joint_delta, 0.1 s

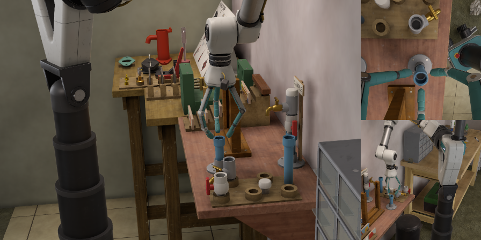R joints -61 135 22 121 -92 40 123, 334 -245 916, -2 3 -100, -50 86 4, 42, tips 0 -27 197, 24 14 198, -23 14 198. Torso joints 476. Base. Camera -636 -1492 1550, 52 78 -35, 82 -57 -5

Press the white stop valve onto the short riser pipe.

R572433433544474516386524t500488502i510506501m489506501 B500500500
